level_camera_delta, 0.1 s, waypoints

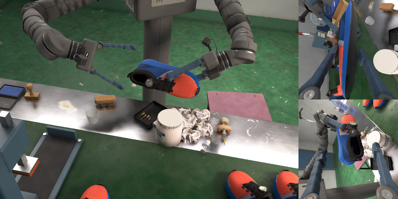R -60 615 862, 93 36 5, -28 80 -53, 124. L 103 659 848, -90 42 -12, 36 87 35, 50. Camera 956, 2 66 75, 100 -3 0

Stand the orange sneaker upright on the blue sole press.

R518500498512494493500 L494482514491518498491
